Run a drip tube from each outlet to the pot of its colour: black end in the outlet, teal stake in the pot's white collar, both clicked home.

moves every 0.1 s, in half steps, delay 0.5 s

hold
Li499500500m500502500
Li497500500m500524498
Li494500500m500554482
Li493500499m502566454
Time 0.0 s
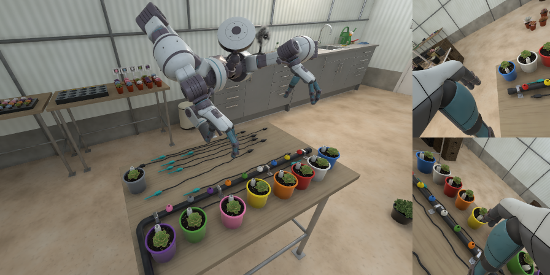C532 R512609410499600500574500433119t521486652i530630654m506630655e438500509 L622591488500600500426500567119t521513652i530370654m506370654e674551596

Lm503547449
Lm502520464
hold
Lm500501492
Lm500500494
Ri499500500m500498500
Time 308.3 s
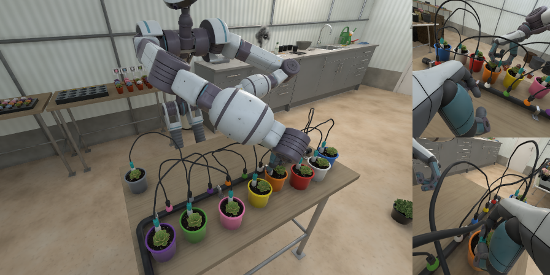C532 R563630397480596521574501568001t524540633i528567636m509554583e468536411 L538627451468571437411500546012t524464633i526419635m508446592e627573556

R505498495500532500500e461494486
R505500493500532500500
R505500495498534500500
R505500493498536500500
R507500495500536500500
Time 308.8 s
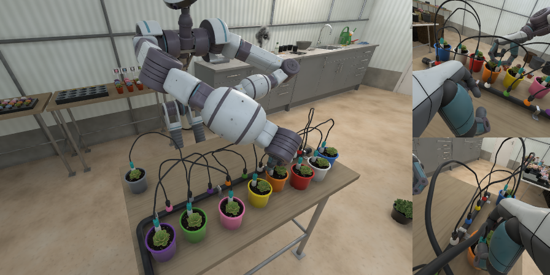C532 R564630396484595525585501552001t524540633i528567636m509556579e462534409 L538627451467571437411500546012t524464633i526419635m508446592e627573556

R507502493500536500500
R507500493500534500500
R507500495500534500500
R507500495500534500500
R507500493498532500500
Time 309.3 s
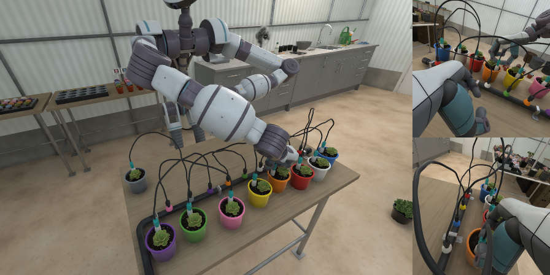C532 R566630395492596528597501525002t524540633i528567636m509556579e454530406 L538627451467570437411500546012t524464633i526419635m508446592e627573556

R507500493498530500500
R507500495498528502500
R507500495500526502500t503522490i504479486
R507500495500522500500
R505502495500520500500
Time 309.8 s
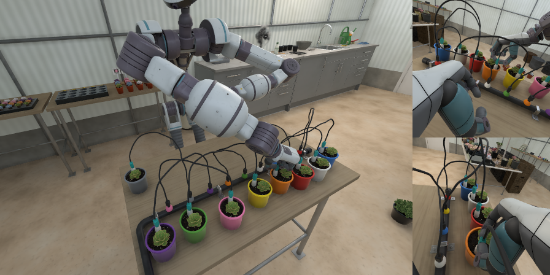C532 R568630394501595530600501495002t524540633i528567636m509556579e450523405 L538627451468571437411500546012t524464633i526419635m508446592e627573556

R504504497498514500500
R502504498
R502506500500502502500
R500508500
hold
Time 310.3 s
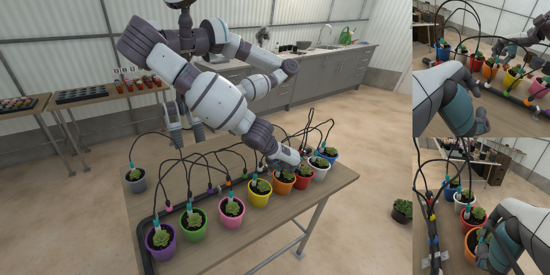C532 R571629392508595529596501473002t523540633i527568637m509556579e452514407 L538627451468571437411500546012t524464633i526419635m508446592e627573556

hold
hold
hold
hold
hold
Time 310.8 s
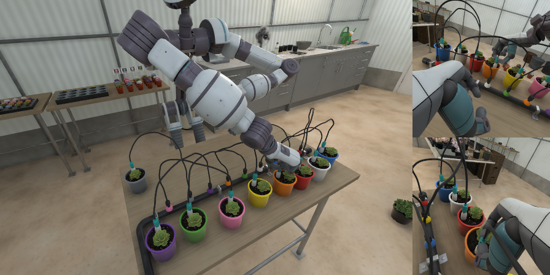C532 R571629392509596528595501468002t523540633i527568636m509556579e454511408 L538626451468571437411500546012t524464633i526419635m508446592e627573556

R503508504500486502500
R505508503500474502500
R505508503500466500500
R505506503500462500500
R503506504502462500500
R503506504502466502500
R501506504500476502500
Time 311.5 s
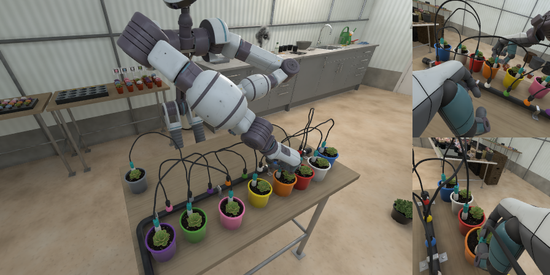C532 R571630392507596528596501473002t523540633i527568636m509556579e453512407 L538626452468571437411500546012t524464633i526419635m508446592e627573556

R501506504500484502500
R501502504
R500500502
R500496502
R500492502500500500500
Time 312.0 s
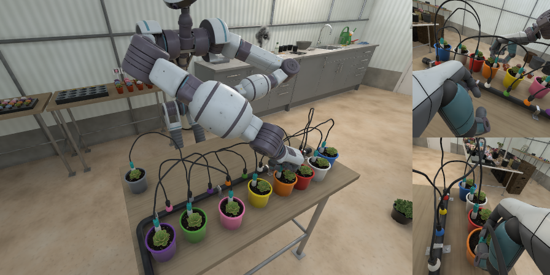C532 R571630392499596529600501501002t523540633i527568636m509556579e453525406 L538627451468571437411500546012t524464633i526419635m508446592e627573556

R500490500500506500500
R498492498500514500500
R498494498500520500500
R498498500500524500500
R498498498498528500500
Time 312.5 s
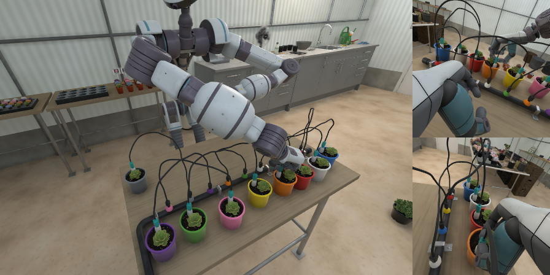C532 R571629392497595530600501506001t523540633i527568637m509556579e454527406 L538627451468571437411500546012t524464633i526419635m508446592e627573556

R498498498498530500500
R498500500500532500500
R500500502500532502500
R500498500498532502500
R500498500498532500500
